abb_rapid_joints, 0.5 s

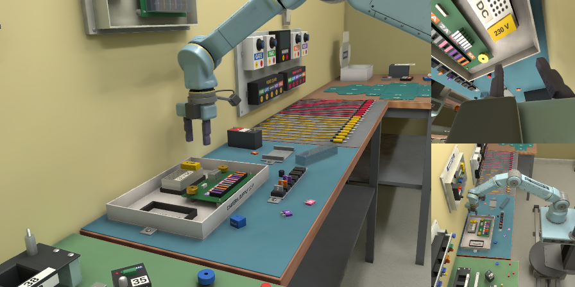R joints -3 55 2 69 -19 66 -86, 703 51 92, 0 1 -100, 96 -29 0, 51. Torso joints 522. Base. Camera 230 855 342, 47 -84 -27, -88 -47 -6
MoveAbsJ [-3.5,55.0,1.8,68.7,-19.2,66.1,-86.3], vmax, fine, tool0;
g_MoveTo 51.0;
Set_torso [522.1];
Set_base [0.0,0.0,0.0];

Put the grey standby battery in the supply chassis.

MoveAbsJ [0.1,55.3,-2.8,67.6,-14.9,66.9,-73.8], vmax, fine, tool0;
